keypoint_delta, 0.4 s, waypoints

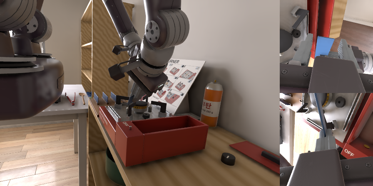R -3 113 460, -22 74 63, 67 58 -45, 2. L 48 67 541, 43 64 -63, 21 -75 -62, 55. Base. Camera 262, 2 22 98, 100 -7 0

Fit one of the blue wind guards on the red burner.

R500483508508515488501509489 L431479588458582542454534579 B500500500
